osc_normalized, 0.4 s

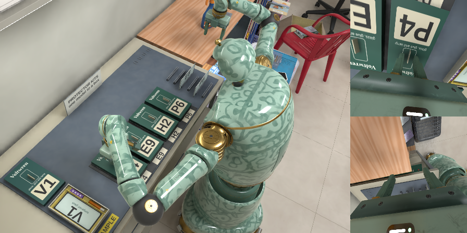R 421 -397 973, 0 0 -100, -100 -2 0, 75. L 434 400 870, 0 1 -100, -2 100 1, 24. Base. Camera 37 847 1898, 24 -58 -78, -86 -50 11

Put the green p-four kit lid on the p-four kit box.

[0.000, 0.000, 0.000, 0.000, 0.000, 0.000, -0.36, 0.004, 0.000, 0.348, 0.000, 0.000, 0.000, 0.56, 0.000, 0.000, 0.000]
